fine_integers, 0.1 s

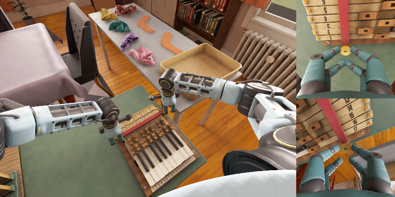R 471 -303 84, -2 -7 -100, 97 -26 0, 25, tips 19 -21 131, 19 20 131, -19 16 131, -19 -16 131. L 431 -1 85, -1 8 -100, -99 -10 0, 19, tips 19 17 131, 19 -18 131, -19 -6 127, -19 6 127. Base. Camera 123 -35 728, 56 -25 -79, -41 -91 0
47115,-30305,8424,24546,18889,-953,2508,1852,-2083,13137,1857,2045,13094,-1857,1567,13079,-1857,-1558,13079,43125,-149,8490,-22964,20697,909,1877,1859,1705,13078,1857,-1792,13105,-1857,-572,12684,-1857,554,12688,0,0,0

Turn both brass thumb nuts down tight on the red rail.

47113,-30258,8415,24604,18765,-930,451,1852,322,11918,1857,-1606,11085,-1857,-1589,11101,-1857,1598,11101,43094,136,8411,-23001,20625,962,360,1863,119,12483,2257,909,11805,-1857,513,12099,-1857,-545,12089,9,6,1
